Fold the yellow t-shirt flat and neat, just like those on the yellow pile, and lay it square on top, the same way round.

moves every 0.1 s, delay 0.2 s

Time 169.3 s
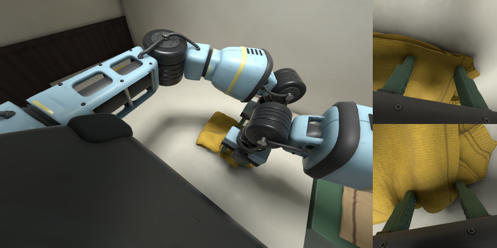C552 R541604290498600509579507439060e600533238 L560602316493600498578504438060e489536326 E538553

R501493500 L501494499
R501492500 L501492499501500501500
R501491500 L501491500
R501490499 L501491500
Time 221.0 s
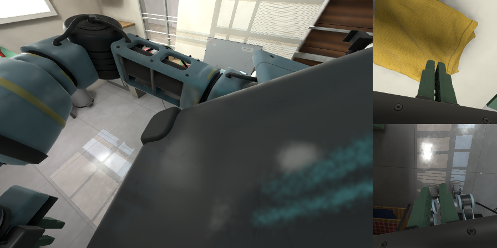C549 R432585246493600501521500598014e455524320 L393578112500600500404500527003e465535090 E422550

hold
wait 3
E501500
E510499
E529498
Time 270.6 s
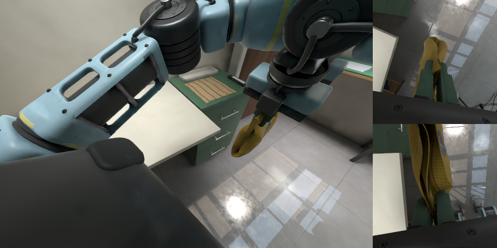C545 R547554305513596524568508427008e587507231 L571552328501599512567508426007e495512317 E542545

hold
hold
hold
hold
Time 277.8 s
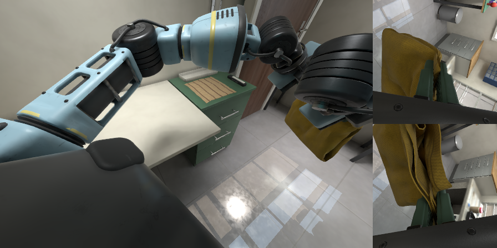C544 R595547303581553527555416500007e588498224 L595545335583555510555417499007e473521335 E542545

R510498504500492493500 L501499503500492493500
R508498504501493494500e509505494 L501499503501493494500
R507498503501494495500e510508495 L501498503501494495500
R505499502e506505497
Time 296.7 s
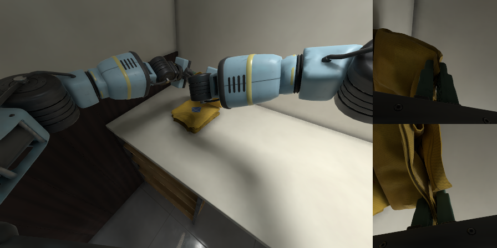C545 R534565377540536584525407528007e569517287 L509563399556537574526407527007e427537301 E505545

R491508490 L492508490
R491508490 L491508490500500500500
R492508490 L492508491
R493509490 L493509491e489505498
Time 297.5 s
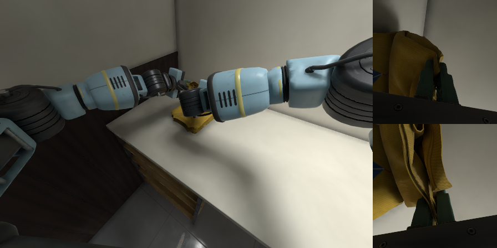C545 R527572369540536584525407528007e566519287 L502570391555537574526407527007e415543299 E505545

R496507494 L495507494
R496507495 L496506495
L498504498
hold
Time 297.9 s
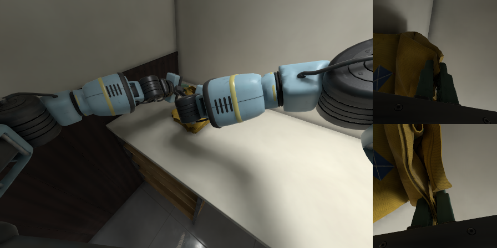C545 R525575366540536584525407528007e564521288 L500574388556537574526407527007e411547298 E505545

hold
hold
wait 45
R498503498 L498502498
R497505495 L496505496
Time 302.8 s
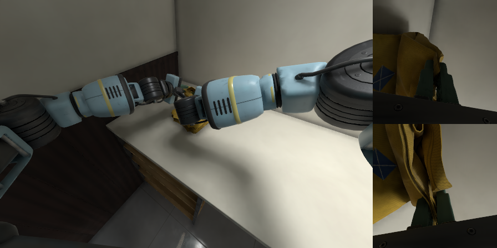C545 R525576365540537584525407528007e564521288 L500574388555537574526407527007e411547297 E505545

R496507493 L495507495
R495508493 L494508494
R495510493 L494509493e491504496
R494511492 L493510493
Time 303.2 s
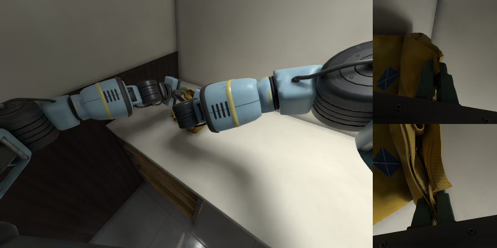C545 R523578363540537584525407528007e563522288 L498577386556537574526407527007e409549297 E505545

R494511492 L494510493
R494511492 L493512493e492518494
R494512492500501500500 L494512493
R494512492 L494512493
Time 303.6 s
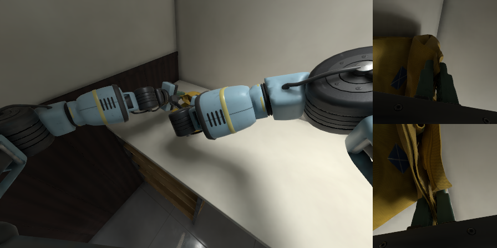C545 R521583360540536584525407528007e561524289 L495581383555537574526407527007e405552295 E505545

R495512493500500499500 L494511493
R496511493 L495511493500500499500e495519493
R495511494 L495510494e495521492
R496510495501500500500 L495510495501499499500
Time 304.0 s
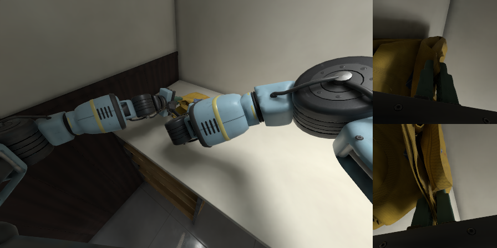C545 R518588356541536584524407528007e558527289 L493586380556537574526407527007e402559292 E505545

R497509495 L496508496
R497507496500500499500 L498507496e498510495
Le499507497
R499501499
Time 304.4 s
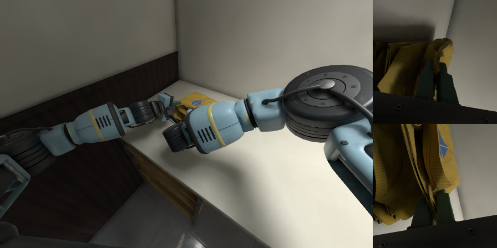C545 R517592354541535584524407527007e556530290 L491590377555536575525407526007e400566289 E505545

L500500500
hold
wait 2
R499502499 L499502499
R498504497 L498504498
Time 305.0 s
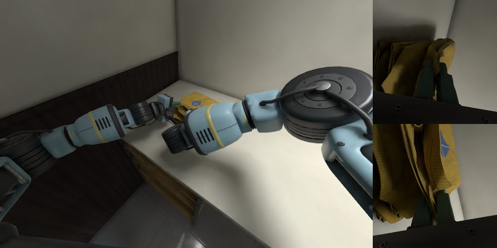C545 R516593354542535584524407527007e555531290 L491591377555536575525407526007e399568288 E505545

R497506496499499501500 L497506497499500500500
R497507496 L497507496
R498506497499500501500 L497506496499501500500
R498505497 L498505497
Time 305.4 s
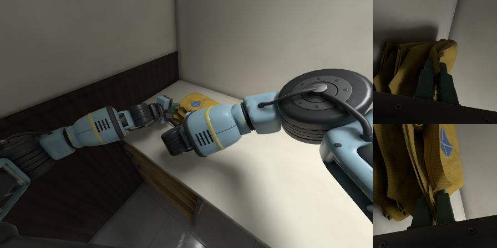C545 R515595353541536584525407527007e555532290 L490593376555537575525407527007e399569288 E505545

hold
L500501499
hold
hold
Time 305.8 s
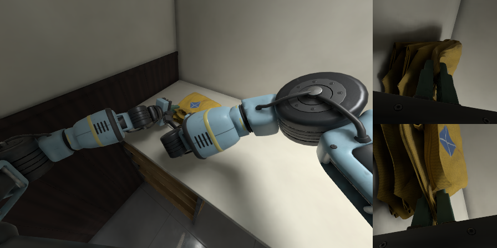C545 R515596352541536584525407528007e554533290 L489595375556537574525407527007e398570287 E505545

hold
hold
hold
R500500500500500500512 L500500500500500500512
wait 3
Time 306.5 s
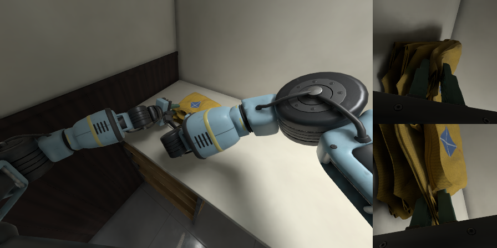C545 R515596352541536584525407528017e554533290 L489595375556537574526407527018e398570287 E505545

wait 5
R498500497 L498500498
R495500494 L495500495500500501500
R493500493 L493500493
R492500492500500501500 L492499492
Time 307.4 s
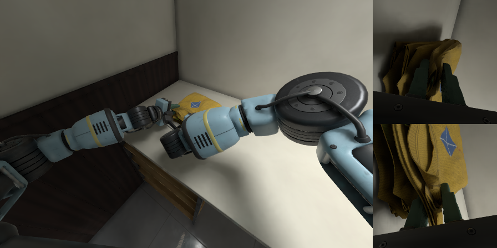C545 R514596351541536584525407528019e554533290 L488595374556537574526407527018e397570286 E505545

R491500491 L492500491499499500500
R491500490 L492500491
R491500490499500500500 L491499491499500501500
R491500490 L491499490
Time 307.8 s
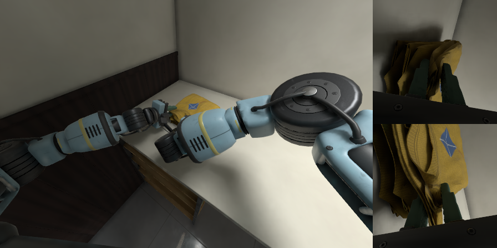C545 R511596347540536584526407528019e552533289 L485595370555538574526408528018e393570284 E505545

R492499490 L491499491
R492499491 L492500492e492504492
R493500493 L494500493
R495500494 L495500494
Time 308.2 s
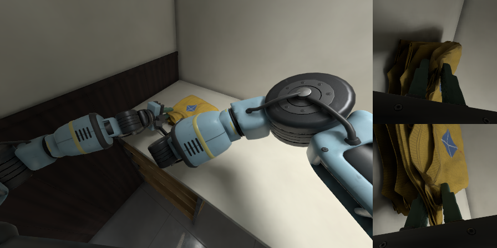C545 R507596343540537584526408528019e549533289 L481594366555539574527408528019e389570281 E505545

R497500497e500502500
R499500499e503504501
Re502501500
hold
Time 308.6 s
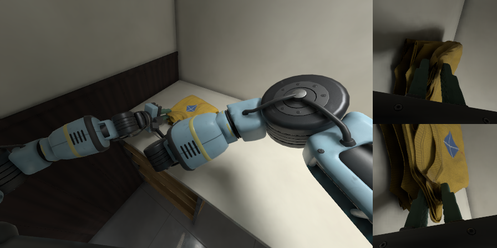C544 R505596341540537584526408528019e547533289 L480594364555539574527408528019e387571279 E505545

R500499500500500501500
L500503499499500501500
R500500501
hold
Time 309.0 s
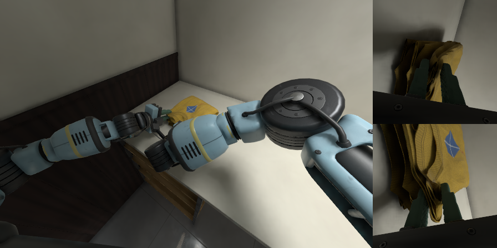C544 R505597341540538584527408529019e548535289 L480596365555539574527408529018e387571279 E505545

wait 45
L499501500
R500501500 L499502500
R500502500 L500502500
R500502500 L501502500
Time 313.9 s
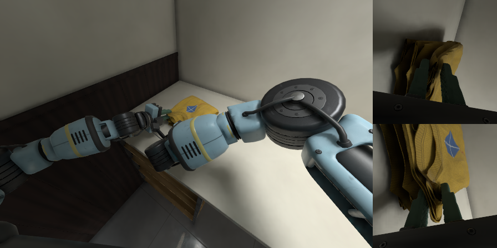C545 R505597341540538584527408529019e548535289 L480596365555540574528408529019e387571279 E505545

hold
L500501500
hold
hold
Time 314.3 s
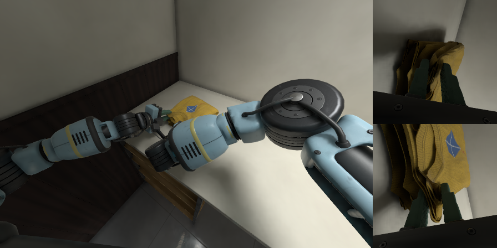C545 R505598341540538584527408529019e548535289 L480596365555540574527408529018e387572279 E505545

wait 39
R499502500 L500502500
R500503500 L500503500
R502502501 L501503502
R503501503 L503501503
R504501505 L504500503
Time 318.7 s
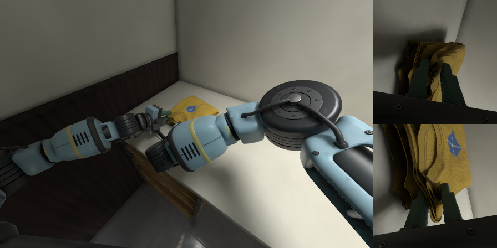C545 R505599341540538584527408529019e547536289 L480597365555540574527408529018e387572279 E505545

R505500506 L503500504
R506500506 L503501504
R505500506 L503501504
L502500502
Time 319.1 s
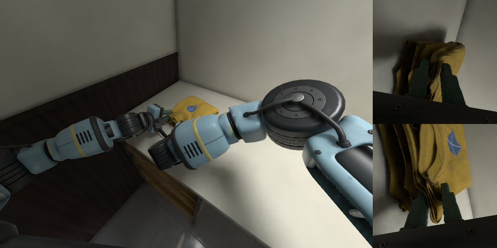C544 R507599343540538584527408529019e549536290 L481597366555540574528408529018e389572280 E505545

R501500501
hold
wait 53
R498500498 L499500499
R496500496 L498500498
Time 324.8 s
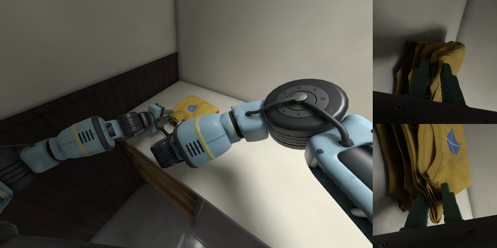C545 R508599345540538584527408529019e550535290 L482597367555540574528408529018e390573280 E505545

R495500495 L497500497
R496499495 L496499496
R497496497 L497496497
R499492499 L498492499
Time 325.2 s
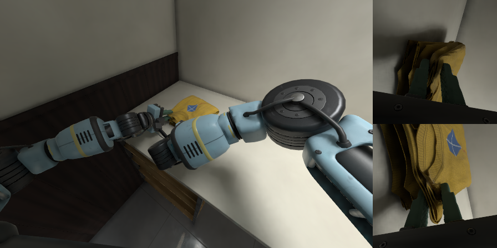C545 R507599343540538584527408529019e549535289 L481597366555540574528408529019e389573280 E505545

R500490499 L500490499
R500490500 L500491499e498493502
L500494500e499494502
R500498500 Le500498501
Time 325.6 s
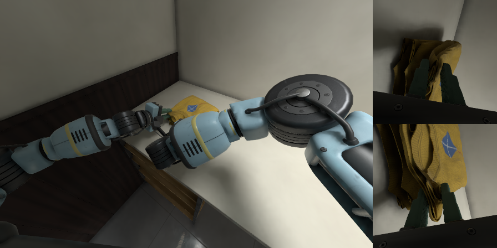C545 R506595342540538584527408529019e549533289 L480594365555540574527408529019e388571279 E505545

hold
hold
R501499501498500501517 L501499501499500501517
R502498501497500502500 L501498502497500502500
R502497501496500503500 L501497503496500504500
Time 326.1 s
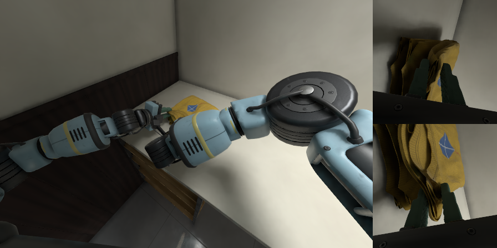C545 R506594342540538584527408529019e549532289 L480593365555540574528408529019e387570280 E505545

R501497500495500504500 L501498502496500504500
R501497499495500505500 L499497502496500504500
R502498497495500505500 L497499502495500505500
R502499494495500504500 L494499501495500505500
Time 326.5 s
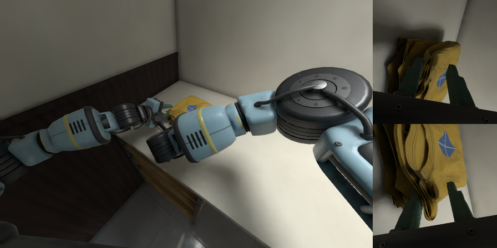C545 R507593342538544581531411534036e552531289 L480592366553546572532411534036e388566282 E505545

R502500492495500503500 L491499501495500504500e497485502
R501500489496500503500 L489499501496500503500e495487500
R501499488 L488499500498500502500e494492498
R501500487499500501500 L487500498
